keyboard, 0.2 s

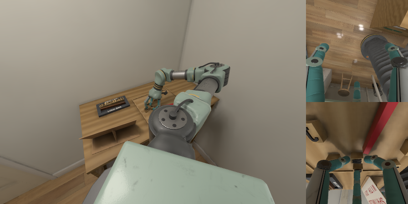R -17 527 515, -31 93 -18, 1 -18 -98, 41, tips 0 -28 146, 25 14 146, -25 14 147. L -429 325 -129, 0 100 0, 27 0 96, 142, tips 0 82 147, 71 -41 147, -71 -41 147. Base. Head -74 43. Camera 1413, 0 68 73, 100 0 0

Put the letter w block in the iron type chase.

R> x8 thumb 0 4 0 index -4 -2 0 middle 4 -1 0
